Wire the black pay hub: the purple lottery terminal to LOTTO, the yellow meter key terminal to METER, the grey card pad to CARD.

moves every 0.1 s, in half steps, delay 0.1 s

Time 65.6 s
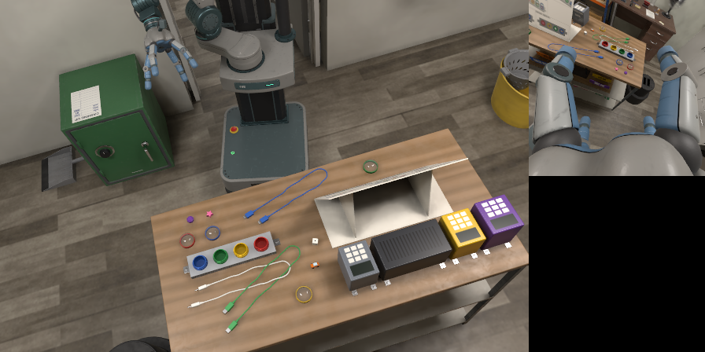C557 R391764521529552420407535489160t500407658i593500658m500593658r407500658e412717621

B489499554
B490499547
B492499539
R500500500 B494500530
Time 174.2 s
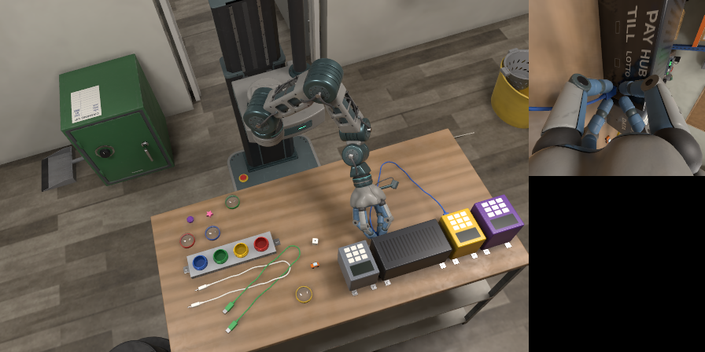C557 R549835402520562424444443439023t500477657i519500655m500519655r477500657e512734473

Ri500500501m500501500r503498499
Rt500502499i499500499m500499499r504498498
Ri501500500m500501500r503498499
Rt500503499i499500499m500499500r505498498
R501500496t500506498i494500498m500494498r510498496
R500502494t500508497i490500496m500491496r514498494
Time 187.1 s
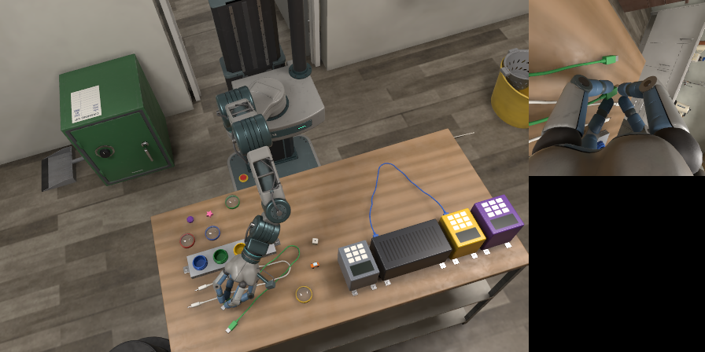C557 R432835352450564442417446512020t500479657i516500655m500517655r478500657e462746439

R500500500
hold
R501486498497500501500
R500462494
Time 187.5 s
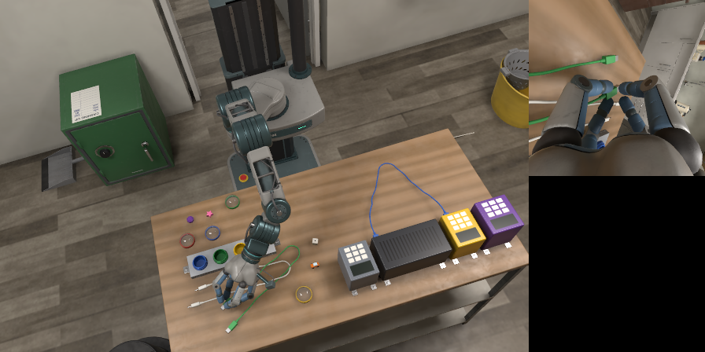C557 R432835352449564442417446512021t500478657i518500655m500518655r478500657e462746439

R501434487494496504500
R500410485493494506500
R500398483491494507500
R500392483490494509500
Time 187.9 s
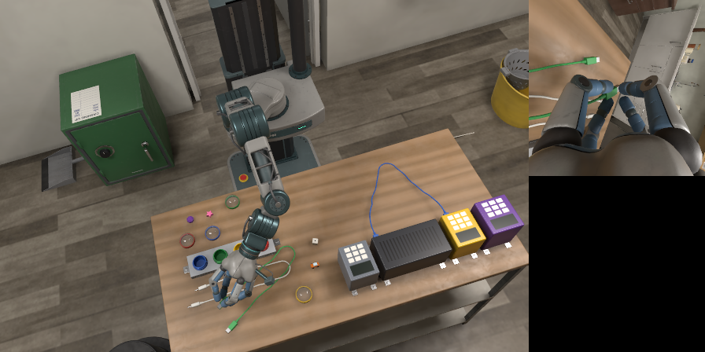C557 R432819349449560438418444512021t500478657i518500655m500518655r478500657e461740443

R500392483490494509500
R501390486488494508500
R501388487487494510500
R501388487487492510500
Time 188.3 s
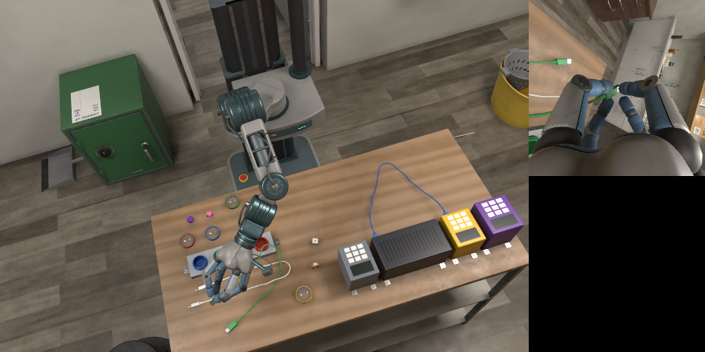C557 R432796346449552432421440513021t500478657i518500655m500518655r478500656e459732449

R501390487486492509500e486480531
R498390489486492509500
R497390490486492509500
R501390492486492509500
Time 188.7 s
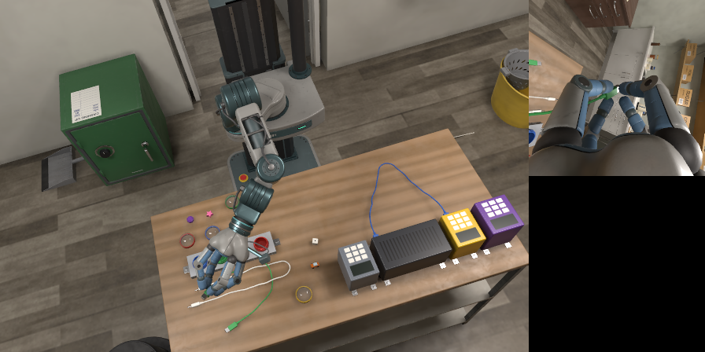C557 R432773343450541424425436515021t500478657i518500655m500518655r478500656e457727456

R501390492486492508500
R498390493486492508500
R498388493486492508500
R500388494486494508500
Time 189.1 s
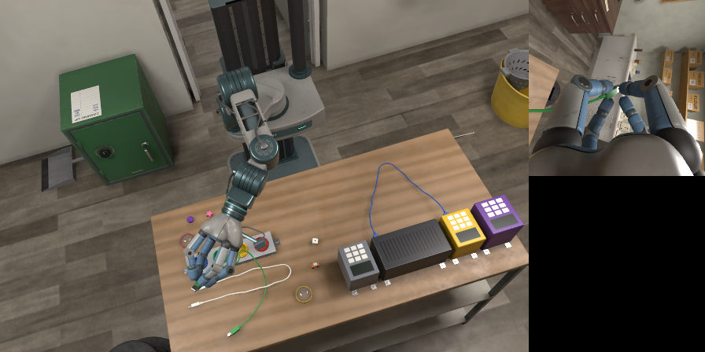C557 R432749341452531418428433517021t500478657i518500655m500518655r478500656e455722461

R500390494486494508500
R498390493489494506500
R498398495489494506500t500502499i499500500
R499410497490496505500t500503498i498500499m500499499r504500498
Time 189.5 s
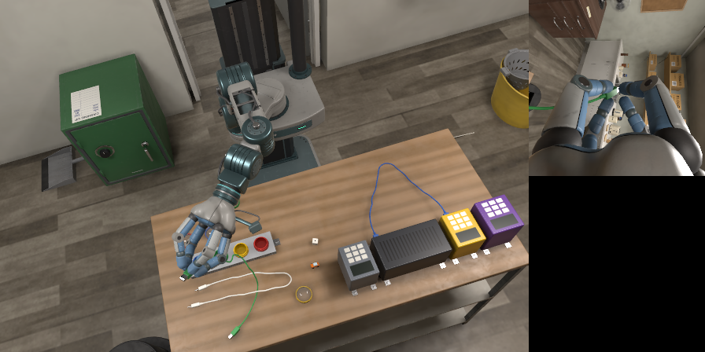C557 R432726340455522413430431519021t500478657i518500655m500518655r478500656e455720463

R501438498492496503500t500504498i497500499m500498499r505500498
R501470498497498501500i497500499m500497499r506500498
Rt500504498i496500498m500496499r507500497
Rt500505498i496500498m500496499r508500497
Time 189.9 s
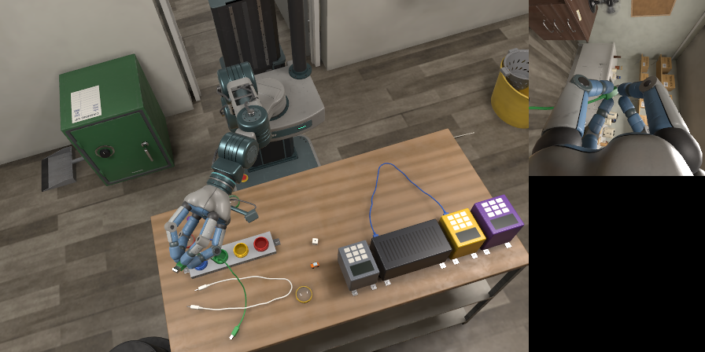C557 R432715339456518412431431520018t500479656i515500655m500516654r479500656e455720463

hold
hold
hold
hold
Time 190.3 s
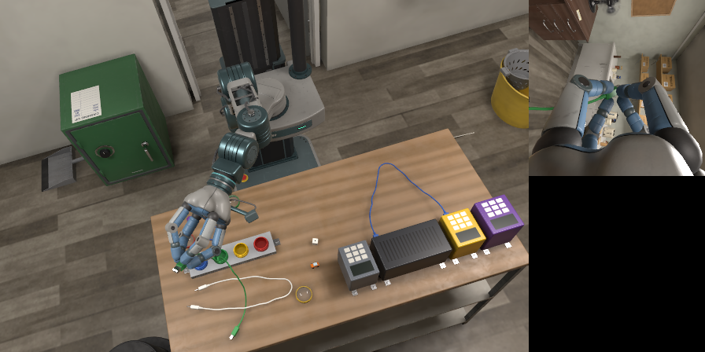C557 R432715339456517412431431521015t500479656i512500653m500513653r479500656e455720463

hold
hold
hold
hold
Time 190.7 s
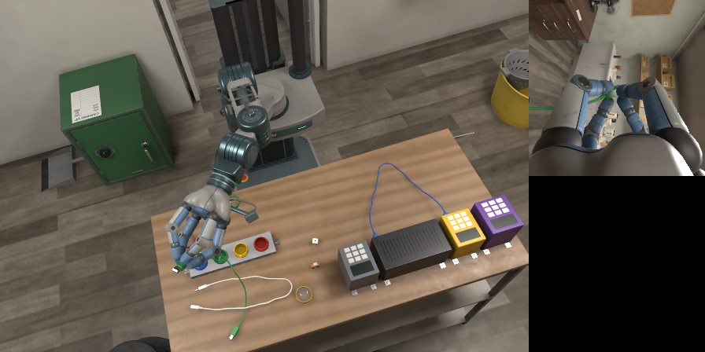C557 R432715339456517412431431521015t500479656i512500653m500513653r479500656e455720463

hold
R500482500497498501500
R499462502497496503500
R499450504497494503500
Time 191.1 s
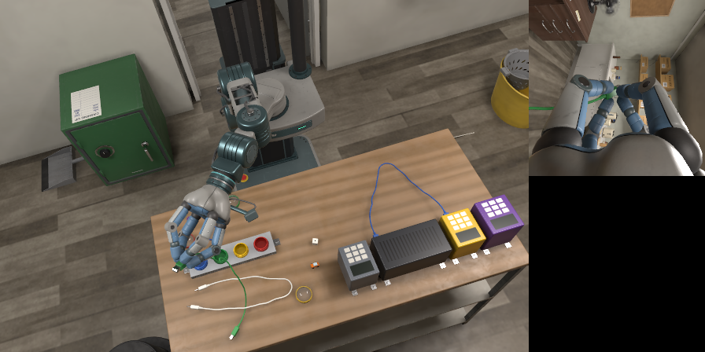C557 R432713339457516411431430521015t500479656i512500653m500513653r479500656e455720463

R500448504496494500500t500503498i501500500m500501500r506500497
R502448507495494502500t500501500i505500502m500505502r503500499
R503446514495492502500m500506502r502500499
R506442524492490503500t500501500i504500502m500504502
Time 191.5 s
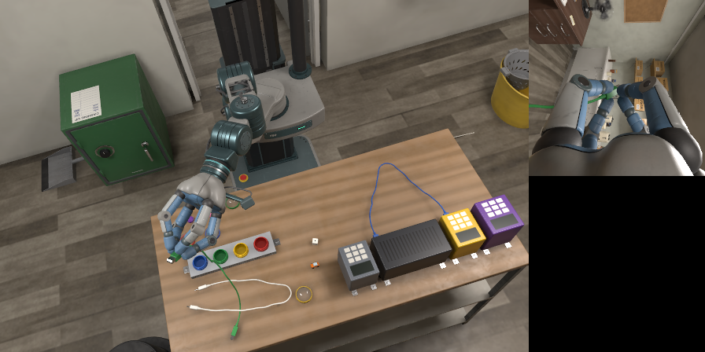C557 R433702340461513409432430520018t500478657i514500654m500516654r479500656e455719463

R505438530490490503500r502500499
R508434535488488504500
R510432534488484504500
R507436526490486505500
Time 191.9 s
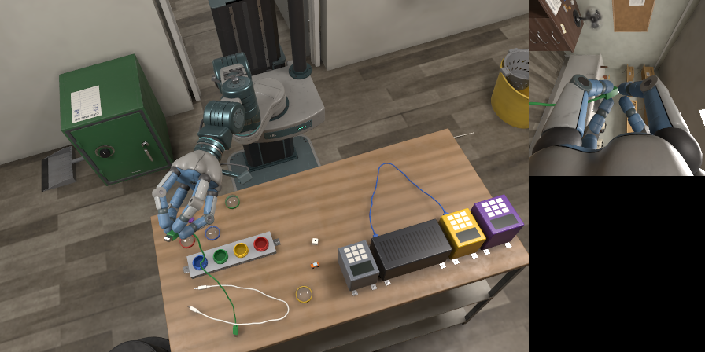C557 R434689347468505405432430519022t500478657i517500655m500519656r478500657e452717470

R502442516492490503500t500502499r503500499e487502501
R506448513495492502500
R505454519496494500500m500499500
R506456528493494502500t500503499i499500500r504500499
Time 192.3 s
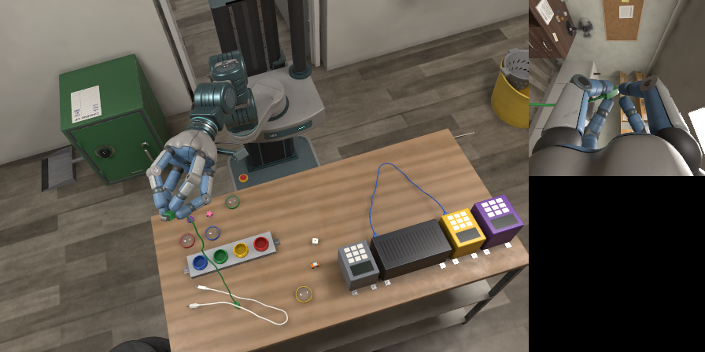C557 R435677351475500403432429518021t500479657i517500655m500519656r478500657e449716472

R510464530493494502500i498500499m500498499r505500498
R508474529i499500500m500499499r504500498
R506482522498496499500t500502500i501500501r503500499
R506492511m500501500
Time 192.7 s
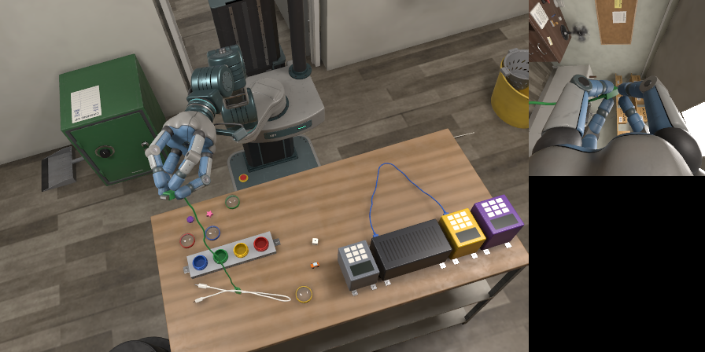C557 R437670357478496403431429518019t500479657i516500655m500517655r478500657e448715476

Rt500502499i501500500
hold
hold
hold
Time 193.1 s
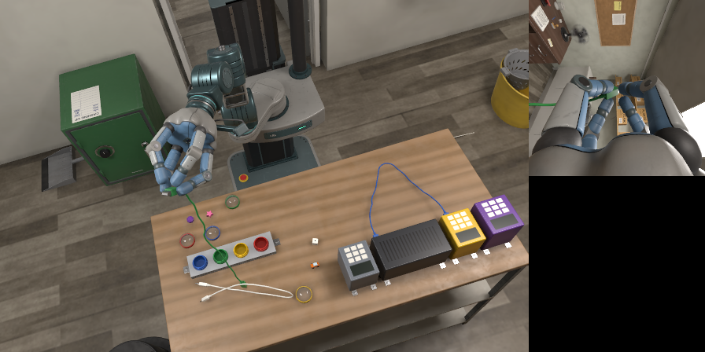C557 R438669357479496402431430518020t500479657i517500655m500518655r478500657e448715477

hold
hold
hold
hold
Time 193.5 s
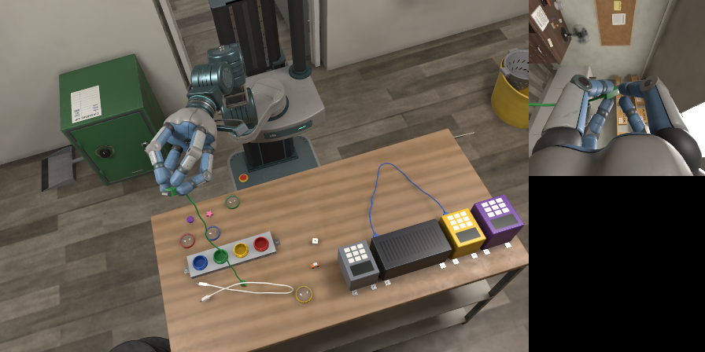C557 R438669357479496402431430518020t500479657i517500655m500518655r478500657e448715477

hold
hold
hold
hold
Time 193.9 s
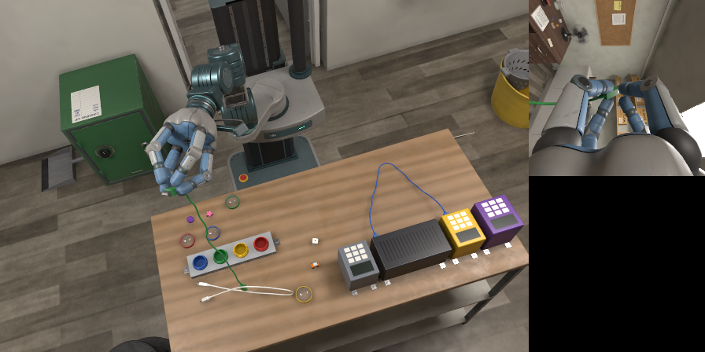C557 R438669357479496402431430518020t500479657i517500655m500518655r478500657e448715477

hold
hold
hold
hold
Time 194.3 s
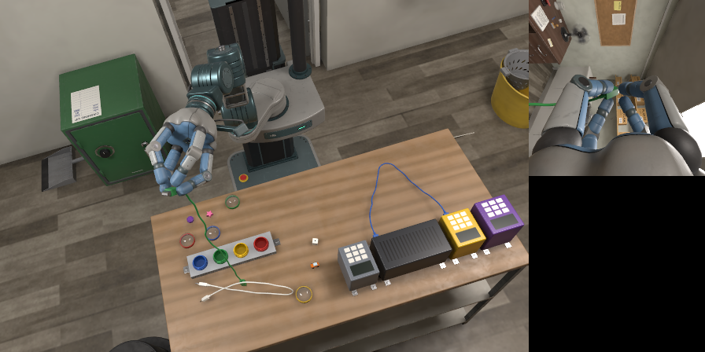C557 R438669357479496402431430518020t500479657i517500655m500518655r478500657e448715477

hold
hold
Rr504501498
hold
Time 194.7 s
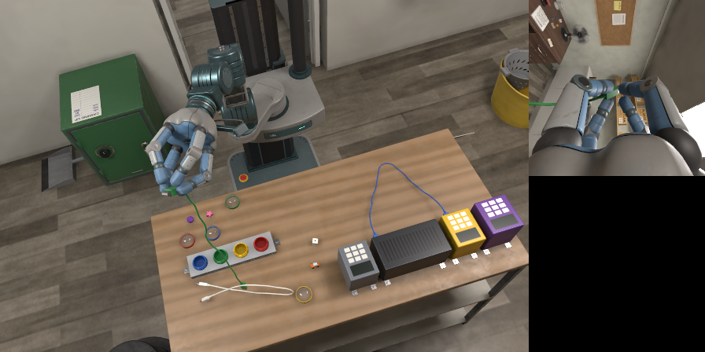C557 R438669357479496402431430518020t500479657i517500655m500518655r478500657e448715477

hold
hold
hold
R500520494
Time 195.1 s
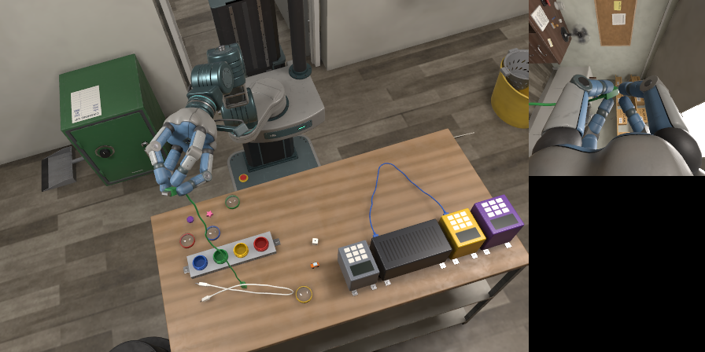C557 R438669357479496402431430518020t500479657i517500655m500518655r478500657e448715477

R500542485502500501500
R500556478
R501560477504500500500
R501560475
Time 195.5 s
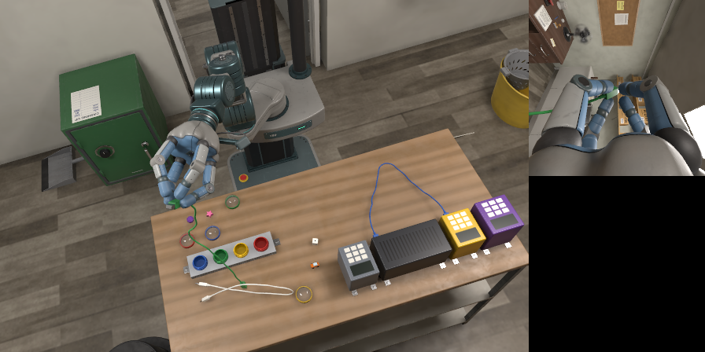C557 R438678354479497402431429517021t500479657i517500655m500518655r478500656e446715479

R501558470504500500500
R500556466504500500500
R500554461504500500500
R499550459503500499500
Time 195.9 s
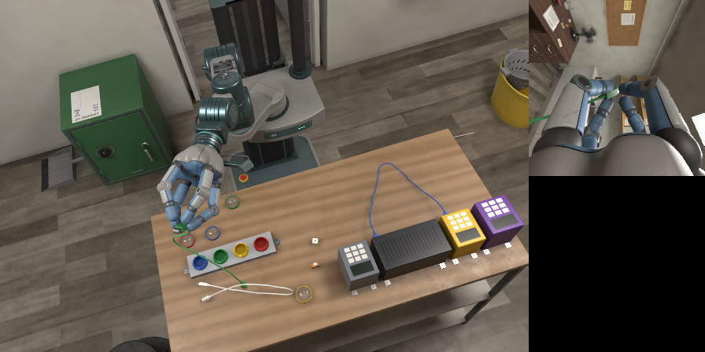C557 R438690348479500402431429515021t500479657i517500655m500518655r478500656e445715478

R500548455503500499500
R501544453503500499500
R503538454503500499500
R500530461
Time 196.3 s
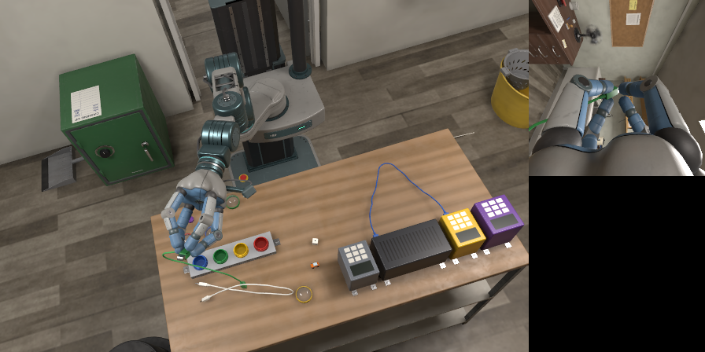C557 R438700338479502402430429514021t500479657i517500655m500518655r478500656e446717471

R501524470502500501500
R500512483
hold
hold
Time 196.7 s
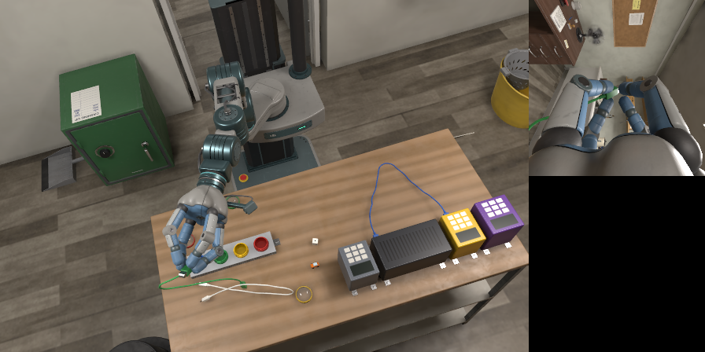C557 R438704333478503402431429513021t500479657i517500655m500518655r478500656e448720465

hold
hold
hold
hold
